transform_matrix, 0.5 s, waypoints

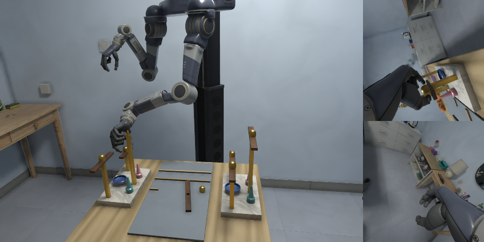R 331 -331 393, 0 0 -100, 100 0 0, 30, tips 15 24 125, 24 70 126, 7 69 125, -10 40 66, -21 39 59. L 485 198 127, 0 90 -43, -100 0 0, 18, tips 15 -23 124, 15 -70 125, 6 -44 75, -10 -40 66, -21 -39 60. Base. Camera 803 1185 605, -49 -80 -34, -84 54 -5
right matrix: 0.002 1.000 -0.004 0.331 1.000 -0.002 -0.002 -0.331 -0.002 -0.004 -1.000 0.393; gripper: 0.030; thumb: 0.015 0.024 0.125; index: 0.024 0.070 0.126; middle: 0.007 0.069 0.125; ring: -0.010 0.040 0.066; little: -0.021 0.039 0.059
left matrix: -0.002 -1.000 0.003 0.485 -0.433 0.004 0.901 0.198 -0.901 0.001 -0.433 0.127; gripper: 0.018; thumb: 0.015 -0.023 0.124; index: 0.015 -0.070 0.125; middle: 0.006 -0.044 0.075; ring: -0.010 -0.040 0.066; little: -0.021 -0.039 0.060
base: 0.000 0.000 0.000

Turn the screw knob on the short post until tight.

right matrix: 0.007 1.000 -0.002 0.332 1.000 -0.007 0.005 -0.330 0.005 -0.002 -1.000 0.393; index: 0.023 0.070 0.126; middle: 0.006 0.069 0.125; little: -0.022 0.039 0.060
left matrix: -0.002 -1.000 0.003 0.485 -0.434 0.004 0.901 0.197 -0.901 0.001 -0.434 0.127; gripper: 0.007; thumb: 0.014 -0.031 0.124; index: 0.015 -0.061 0.125; middle: 0.006 -0.044 0.074; ring: -0.010 -0.041 0.066
